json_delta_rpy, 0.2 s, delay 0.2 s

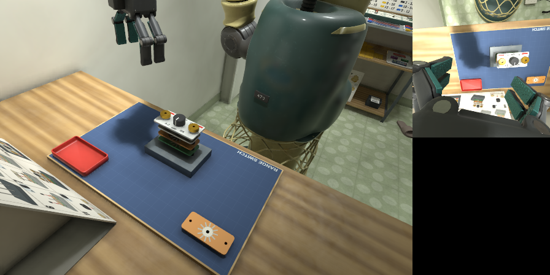R 618 -118 1059, 0 0 -100, 16 99 0, 112. Camera 927 346 1291, -59 -47 -65, -68 73 10

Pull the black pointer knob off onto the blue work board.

{"arm": {"position": {"x": -5.7, "y": 31.0, "z": -14.4}, "rotation": {"roll": -0.2, "pitch": 0.0, "yaw": -17.2}, "grip": 0.56}}
